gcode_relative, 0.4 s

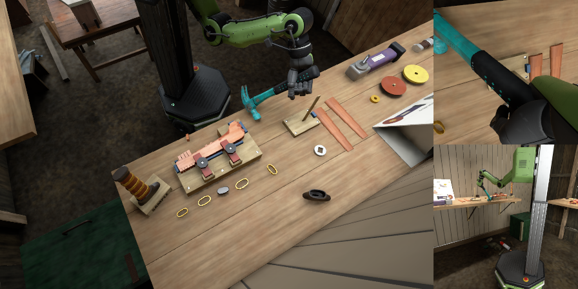R 656 -440 1015, 31 -84 -44, 35 53 -77, 0, tips 35 65 101, 20 37 68, 5 36 69, -9 35 67. Base. Camera 604 -943 1623, -18 39 -90, 92 40 -1

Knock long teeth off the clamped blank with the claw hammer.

G91 G1 X-5.9 Y18.2 Z-1.4 A-2.7 B1.2 C5.8 S0.0
M100 (index) 0.0 0.0 1.0
